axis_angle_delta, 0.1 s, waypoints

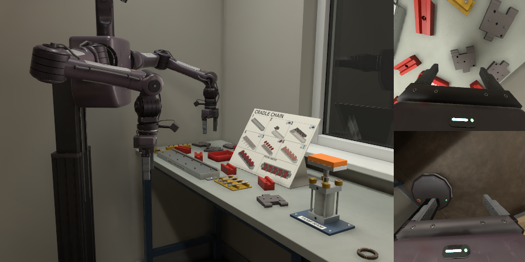R 283 -369 139, -1 0 -100, 7 -100 0, 110. L 470 507 119, -1 0 -100, 51 86 -1, 98. Base. Camera 492 -1513 471, -5 98 -17, 100 5 0

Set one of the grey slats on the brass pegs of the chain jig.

right position: 0.0 -0.1 -0.1; rotation: 0.28 -0.48 0.84 0.8
left position: -0.8 4.9 -1.4; rotation: 0.00 -0.04 -1.00 5.1
base: 0.0 0.0 0.0
